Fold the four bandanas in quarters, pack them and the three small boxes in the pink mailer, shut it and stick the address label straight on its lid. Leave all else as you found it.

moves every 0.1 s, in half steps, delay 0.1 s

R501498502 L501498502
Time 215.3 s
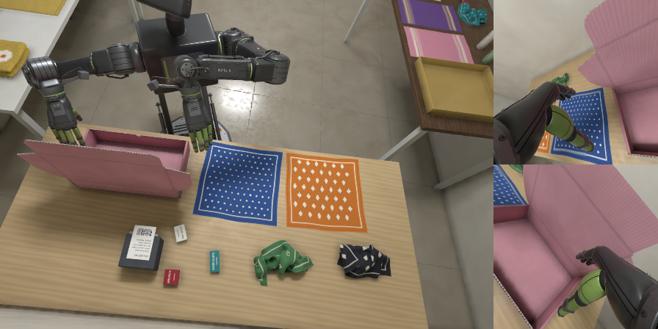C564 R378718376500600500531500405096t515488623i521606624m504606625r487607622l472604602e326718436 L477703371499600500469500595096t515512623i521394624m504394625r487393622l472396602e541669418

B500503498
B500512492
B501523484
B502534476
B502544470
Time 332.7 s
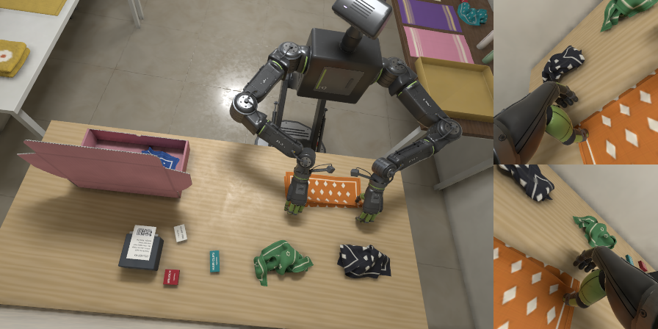C564 R580766335500600500493500400060t515509625i521584626m504585625r487585621l473585610e518705403 L645767329500600500507500600060t515491624i521416626m504416626r487415622l473417611e713708391

Rl500503499
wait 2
R499488498l499502499 L500490500
R499480494l499503499 L500480496e499484498
R500470496l499502499e503482498 L499470494e496488497
R499466498l499503499 L500466496e499484498
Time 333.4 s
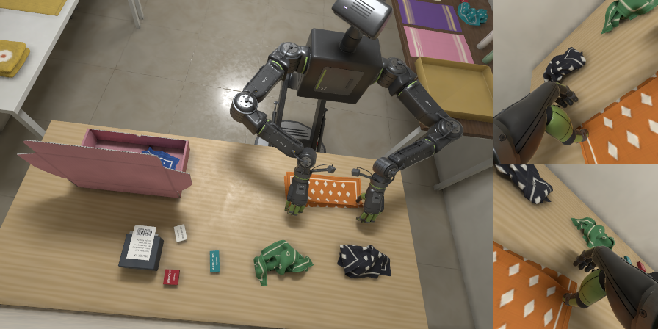C564 R580763334500600500493500400060t515509625i521584626m504585625r487585621l473584611e518703403 L645763328500600500507500600060t515491624i521416626m504416626r487415622l473417611e713706391

R501464502 L500464500
R502468508 L499466507
R505464513 L497464511
R505468518 L495468516
R506470524e494480506 L495470519
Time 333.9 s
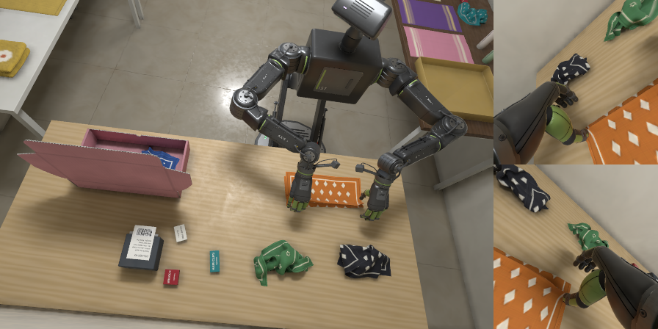C564 R580754336500600500493500400060t515509625i521584626m504585625r487585621l473584611e518699404 L645754329500600500507500600060t515491624i521416626m504416626r487415622l473417611e714701392

R508470530e494480506 L495472524
R507478528500500500500e494486506 L494476522
R504484520 L496484518
R502492512 L499492510
hold
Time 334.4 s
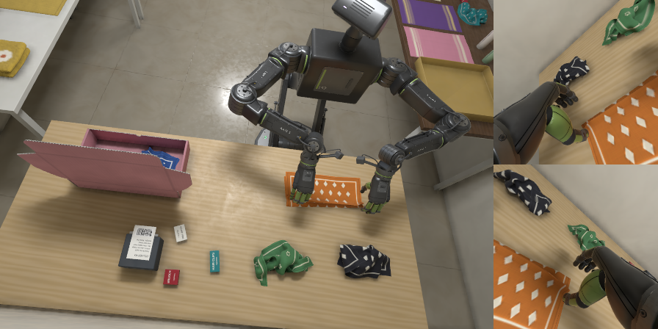C564 R582749342500600500493500400060t515509625i521584626m504585625r487585621l473584611e516695405 L644749334500600500507500600060t515491624i521416626m504416626r487415622l473417611e715699392

hold
hold
R496500518497500499500 L499498503
R493502536493500499500
R490510549491500500500
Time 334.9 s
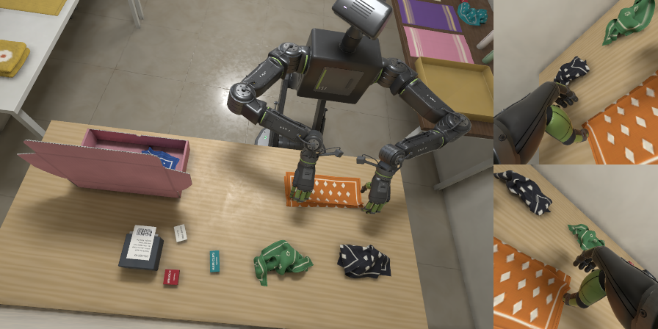C564 R581749346500600497493497400060t515509625i521584626m504585625r487585621l473584611e514696407 L644749334500600500507500600060t515491624i521416626m504416626r487415622l473417611e715699392

R488516557489500501500
R489522554489500501500
R491526546488500500500
R494530535489500501500
R494532526491500500500e489518509
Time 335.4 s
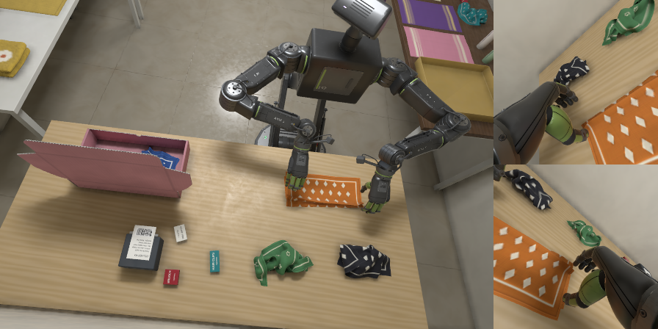C564 R578756358499599487493487401060t515509625i521584626m504585625r487585621l473584611e507701412 L644749334500600500507500600060t515491624i521416626m504416626r487415622l473417611e714699392

R495538519496500500500e496520505
R495544512498500501500e498520501
R498540508
R500524504
R499514503
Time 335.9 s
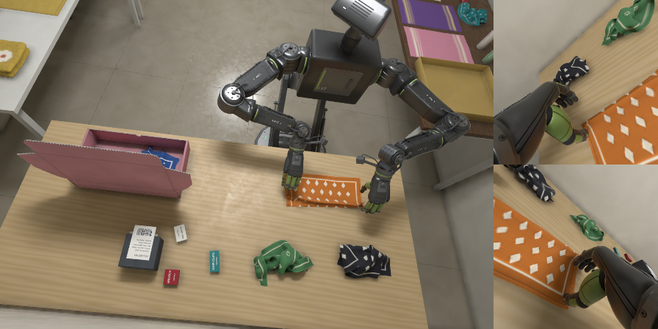C564 R577766361499599484492484402060t515509625i521584626m504585625r487585621l473584611e507705413 L644749334500600500507500600060t515491624i521416626m504416626r487415622l473417611e714699392

R499504503
hold
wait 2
R500498500
R500500500
hold
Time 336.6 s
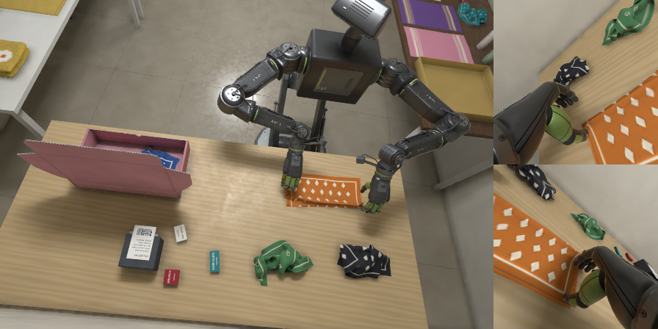C564 R577767361499599485493485401060t515509625i521584626m504585625r487585621l473584611e507706413 L644749334500600500507500600060t515491624i521416626m504416626r487415622l473417611e714699392

R501502502
hold
hold
R501500502
hold
hold
